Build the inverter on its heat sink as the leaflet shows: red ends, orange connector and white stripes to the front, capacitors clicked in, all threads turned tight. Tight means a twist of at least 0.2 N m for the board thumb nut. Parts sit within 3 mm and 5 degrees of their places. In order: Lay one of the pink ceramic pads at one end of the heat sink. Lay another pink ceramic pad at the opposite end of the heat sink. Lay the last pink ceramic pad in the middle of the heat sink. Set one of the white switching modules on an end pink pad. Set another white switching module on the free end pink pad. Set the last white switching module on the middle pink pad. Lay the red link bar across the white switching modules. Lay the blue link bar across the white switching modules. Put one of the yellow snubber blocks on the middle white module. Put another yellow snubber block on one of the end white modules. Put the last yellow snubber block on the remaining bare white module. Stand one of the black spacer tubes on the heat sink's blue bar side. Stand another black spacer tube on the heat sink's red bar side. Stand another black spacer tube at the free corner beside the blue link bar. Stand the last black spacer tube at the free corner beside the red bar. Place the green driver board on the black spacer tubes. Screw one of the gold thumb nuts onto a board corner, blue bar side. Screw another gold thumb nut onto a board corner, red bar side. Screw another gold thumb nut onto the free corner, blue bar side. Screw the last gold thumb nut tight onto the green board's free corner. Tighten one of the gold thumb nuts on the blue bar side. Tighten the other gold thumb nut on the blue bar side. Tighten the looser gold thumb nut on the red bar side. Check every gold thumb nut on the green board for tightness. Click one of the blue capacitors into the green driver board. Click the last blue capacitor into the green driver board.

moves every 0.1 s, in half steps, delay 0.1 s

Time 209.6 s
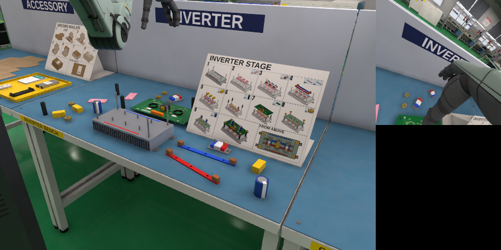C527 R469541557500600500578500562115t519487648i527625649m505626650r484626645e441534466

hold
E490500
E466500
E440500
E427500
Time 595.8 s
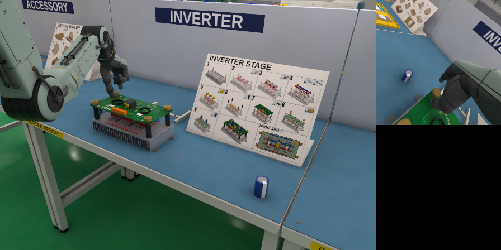C527 R430596510500600504518496598037t519528649i516615649m508552590r486548580e418556393

R492500497i503472501
R490500498t500501499i502491500
R498496501t501513497i502495498m500500498r500500498
R505490502t502526493i503482496m500500496r500500496
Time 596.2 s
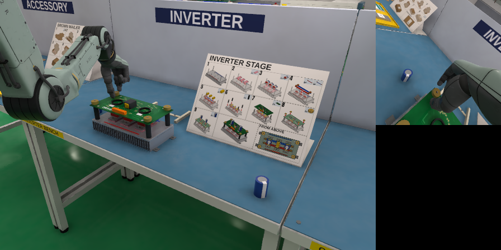C527 R429596509501600504518496598024t519529648i519591651m508552589r486548580e418556393

R504484500t500495501i500504500m500500499r500500499
R503482501t500490502i499502501m500500502r500500502
R501488502i499503501
R501492502t500496501i500495500m500500502
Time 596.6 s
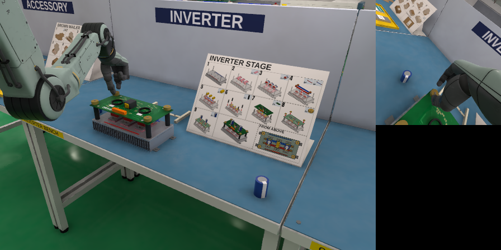C527 R429593509501600504518496598021t520530648i520588650m508552588r486548579e418556393

R502496499
hold
hold
hold
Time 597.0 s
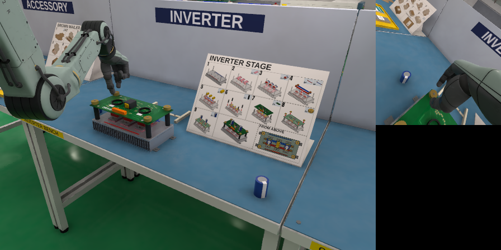C527 R429592509501600504518496598021t520528649i520584650m508552590r486548580e418556393

hold
R501502502
R500504500
R500510500
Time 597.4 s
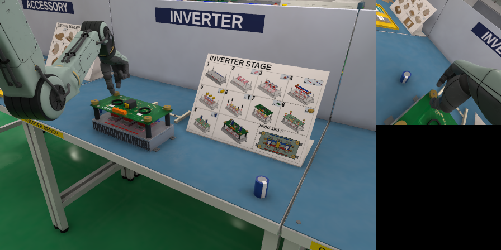C527 R429593510501600504518496598021t520528649i520584650m508552590r486548580e418556393

R500516500
R500516500
R502512499
R502506499
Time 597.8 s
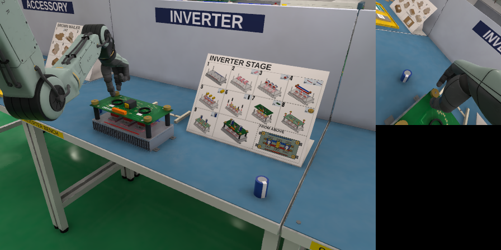C527 R429596509501600504518496598021t520528649i520584650m508552590r486548580e418556393

hold
hold
Rt500503500i500498500
Rt500506500i500495500
Rt500506500
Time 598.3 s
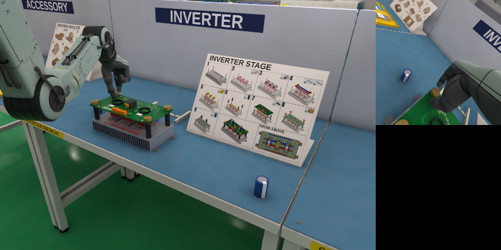C527 R430596509501600504518496598019t520530649i520583650m508552590r486548580e418556392

Rt500505500i500495500
Rt499505500i500495500
Rt499500500i501495500
Ri501495500
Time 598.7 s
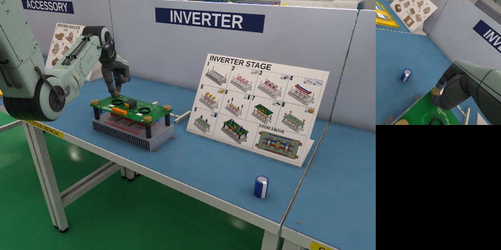C527 R430596509501600504518496598010t520535649i521577650m508552590r486548580e418556392

Rt500502499i500499500
Rt501511498i501493498m500500499r500500499
Rt502518495i502486495m500500496r500500496
Rt502523493i503481493
Rm500500496r500500496
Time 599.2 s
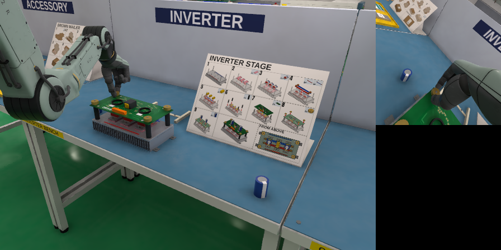C527 R430596509501600504518496598008t520537649i521574650m508552587r486548577e418556392

Rm500500496r500500497
Rm500500496r500500497
Rm500500496r500501497
R500500500500502500500t502526491i504477491m500500496r500501497
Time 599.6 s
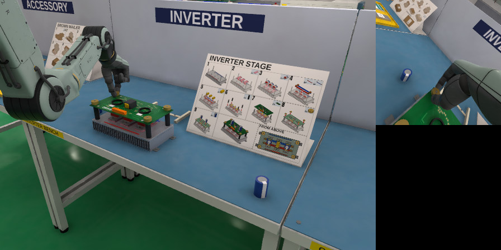C527 R430596509501600504518496598007t520537649i521574650m508553582r487548573e418556392

R498500501500516500500t504538484i506465484m500500496r500501497
R498502501500532500500t505542481i508461481r500501497
R498502501500538500500t506543480i507461480m500501497
R500500500500534500500r500501498
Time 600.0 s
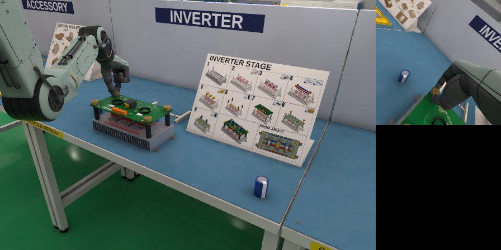C527 R429596509501600504534496594006t517538648i522574650m508553578r486550569e416556393

R501500502499522498500t510542480r500502499
hold
R502500499
Rt514542481
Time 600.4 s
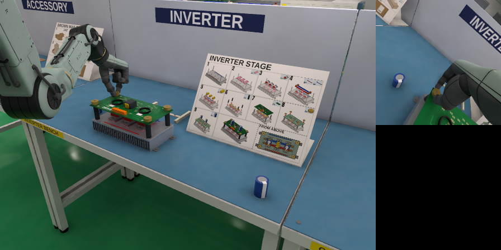C527 R429596509502600504546496589006t514538648i522573649m508554576r486552568e415556394

R502500499500500500500
R504500498500508500500
R505502497500516500500
R505502497500518500500
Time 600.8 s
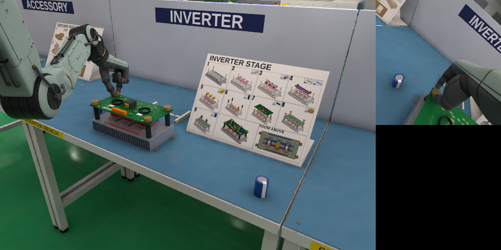C527 R429596509502600504549496587006t514538648i522573649m508554576r486552568e415556394

R504500498500518500500t515542480
R504500498500512500500
hold
Rt518543480i506462481
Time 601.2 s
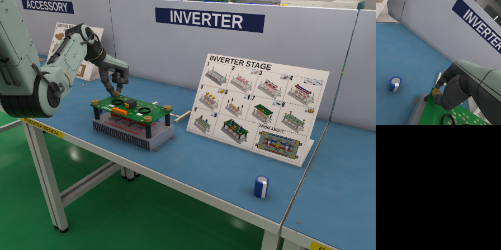C527 R429596509502600504557496582006t513539648i523573649m508554576r486552568e414556395

hold
R505500497499504498500
R505500497499510498500
R505500497500516500500t519543479i506463481
R505502497500520500500
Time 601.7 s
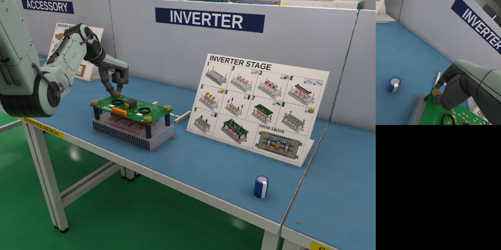C527 R429596509503600504561495579006t513538648i523573649m508554576r486552568e414555396

R505500496498520501500
R503500496498514501500t521543479
hold
hold
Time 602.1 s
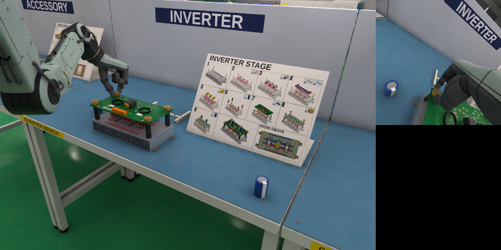C527 R429596509502600503568496573006t513538648i523573649m508554576r486552568e413555397

R503500496499508498500t522544479
R504500498499514498500
R504502498500516500500
R503500496500514500500t523544478i506463482
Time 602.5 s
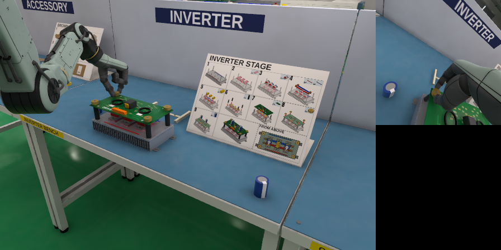C527 R429596509503600503572496569006t513538648i523573649m508554576r486552568e413554399

R503500496500510500500
hold
hold
Rt519534486i504471488
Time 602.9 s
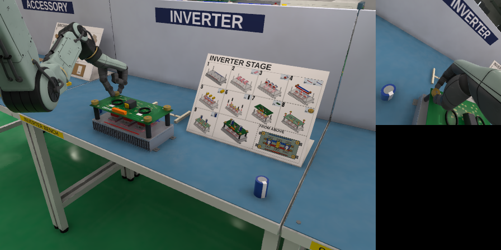C527 R429596509503600503575495566006t514538648i523573650m508554576r486552568e412554399

Rt507512497i501490497
Rt499500500i502499500
Rt495499500i502501500
R496502506t496499500
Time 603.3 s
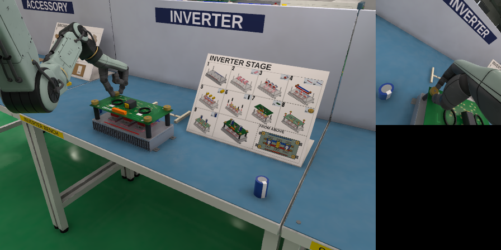C527 R430596508503600503576495565008t516537649i522575650m508554576r486552568e412554399

R497498504t499499499i500500499
R498480496500494500500t501497500i500502500
R497462493500486500500t503492500i498507500m500499504r500498503
R491464485498472501500t504491500i497511500m500499508r500499506
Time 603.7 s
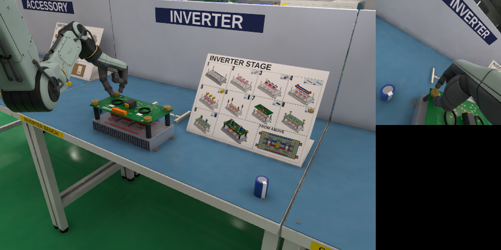C527 R430593509503600503574495567012t514534648i523577650m508553576r486552568e413555398

R486474480498460501500t504494500i498508500m500498509r500499506
R484486476500454500500t503498500i499503500m500500507r500499506
R484490476500454500500i500499500m500501505r500498505
R484494476500454500500t501500500m500500503r500498504
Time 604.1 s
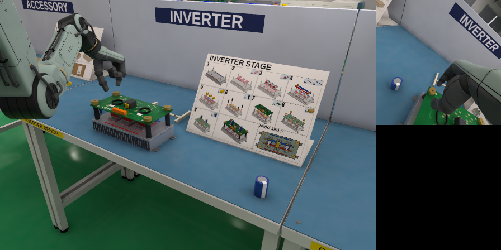C527 R426588504502600503550496587023t518527648i520586650m508552586r487550576e414557390

R487498477501454502500m500500502r500499503
R485500478501454502500
R485500478500456500500m500501501
R487500477500456500500
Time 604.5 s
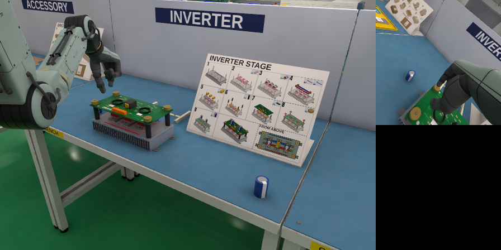C527 R423587499501600505517495598022t519527648i520585650m508552589r487548580e416558384

R487502477498454501500
R485502478499454503500
R485502478499454503500
R484506476500452500500
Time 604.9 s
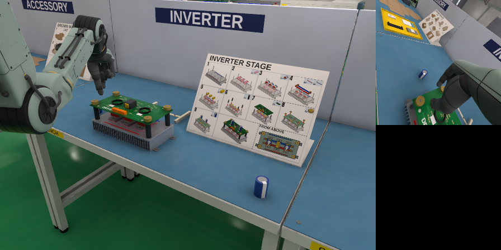C527 R420588494499600504482495598023t519527648i520585650m508553589r487548580e417558382

R484508476500452500500
R487514477498454501500
R489522481498458501500
R492532488498472501500
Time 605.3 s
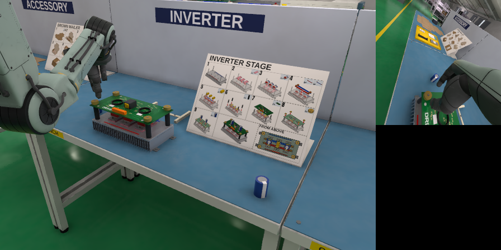C527 R416590489498600504448496585023t519527648i520585650m508553589r487548580e419558383

R495538494498486501500
R498526496
hold
hold
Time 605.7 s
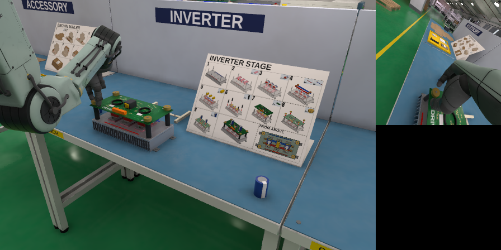C527 R415596488497600503440496580023t519527648i520585650m508553589r487548580e419558383

hold
R500500500t501503500i500497500
Rt501504500i500496500
Ri500496500
Rt500503500i500496500
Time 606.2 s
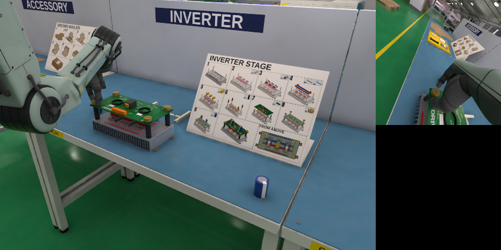C527 R415596488497600503440496580018t519530648i520582650m508553589r487548580e419558383

Rt500503500i500496500
Ri500496500
Rt500503500i500496500
Rt500503500i501496500
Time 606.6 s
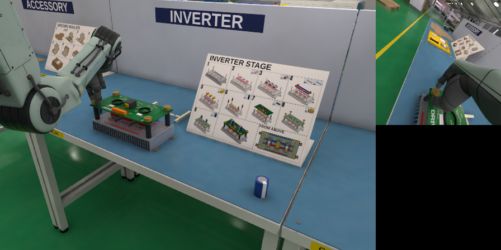C527 R415596488497600503440496580012t520534648i521577650m508553589r487548580e419558383

Rt500503500i501495500
Rt500501500i500498500
Rt501508498i501491497m500500498r500500498
Rt501515496i502484495m500499496r500500496
Rt501519494i503481493
Rm500500496r500500496
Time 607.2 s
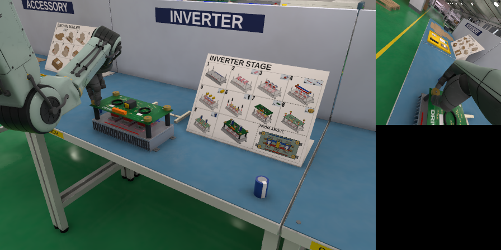C527 R415596488497600503440496580008t520536648i521574650m508552586r487548576e419558383

Rt501519494i503481493m500500496r500500497
Rt501519495m500500496r500500497
Rm500500496r500501497
hold
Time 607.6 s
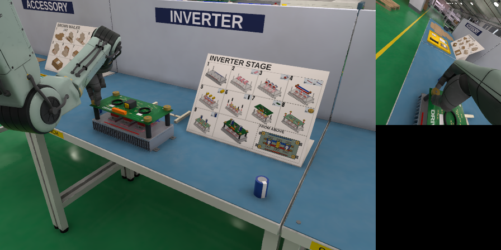C527 R415596488497600503440496580008t520536648i521574650m508552581r487549572e419558383

Rt501520494i503479493m500500496r500501497
R499500498500510500500t503532488i506468486m500501497
R498502496502526499500t504540482i508460480r500501498
R496502497502536499500m500501498r500501498
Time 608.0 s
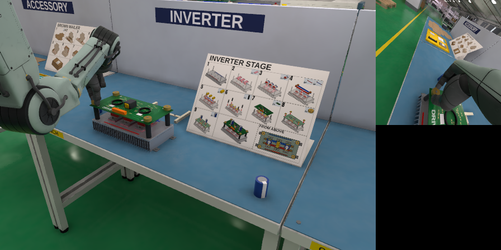C527 R415596488498600504448496585007t519537648i521574650m509553577r486550569e418559380

R497502499500538500500t506540482i508460480r500502498
R500500500500526500500
hold
R500502500500502500500
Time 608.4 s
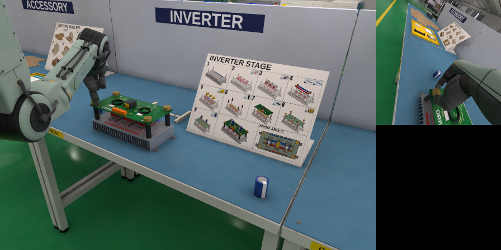C527 R415596488499600504465496594007t515538648i522573650m509554576r486552567e416559376

Rt512540482
hold
R502502499500506500500
R504502500500514500500
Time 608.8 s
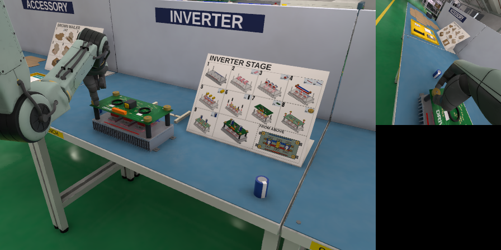C527 R415596488498600504468496594006t515538648i522573650m509554576r486552567e416559376

R504502500500518500500
R503500501500518500500
R504500500500514500500t513540482
hold
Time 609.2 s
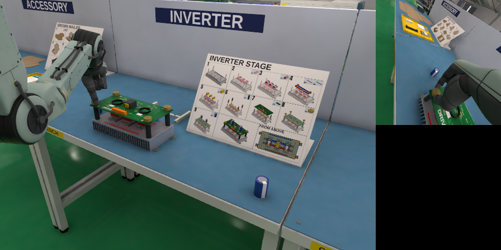C527 R415596488499600504479496598006t514538647i522573650m509554576r486552567e415560374

Rt515540481
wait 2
R503500501502508499500t516540481
R502500499501516497500
R502500499499520498500
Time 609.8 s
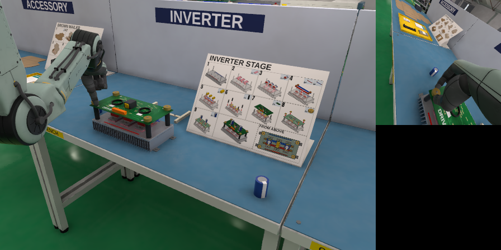C527 R415596488499600505483495598006t514538647i522573650m509554576r486552567e415560373

R504502500500520500500
R504500498500514500500t518540481
hold
hold
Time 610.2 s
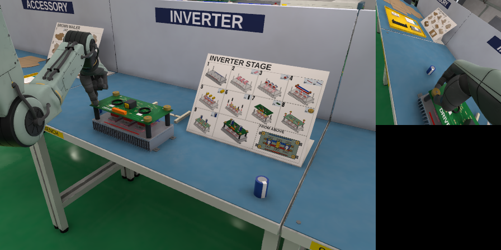C527 R415596488500600505493495600006t513538647i523573650m509554576r486552567e415560372

R502500499500508500500t520541481i507462481
R502500499500514500500
R502500499500516500500
R504500498500514500500
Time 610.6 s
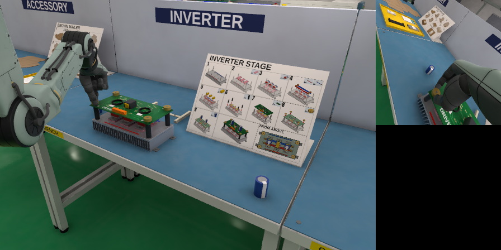C527 R415596488500600505499495600006t513538647i522573650m509554576r486552567e415560371

Rt521541480
hold
R502500499500504500500
Rt522541480i508463482
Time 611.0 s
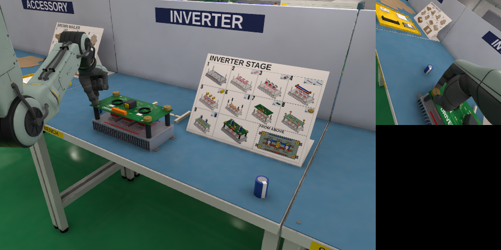C527 R415596488500600505502495600006t514538647i522573650m509554576r486552567e415560371

hold
Rt518532487i505471488
Rt505512497i501489497
Rt498500500i500499500
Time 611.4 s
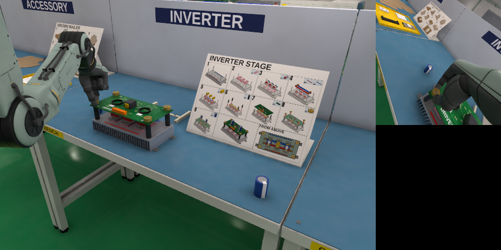C527 R415596488500600505503495600007t516537648i523573650m509554576r486552567e415560371

Rt498500500i499500500
R502502499t500500499i500500499
Rt500500499i500500499
R502496499t500498499i499502499
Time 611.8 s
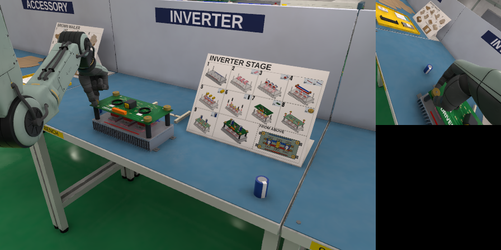C527 R415597488500600505504495600010t514536647i521576650m509554576r486552567e414560371

R500476500t502493501i499506500m500499504r500498503
R500460500t504493501i499508500m500499507r500497507
R500470500t504496501i499505500m499500507r500497508
Rt503499501i499501500m499500507r500499507
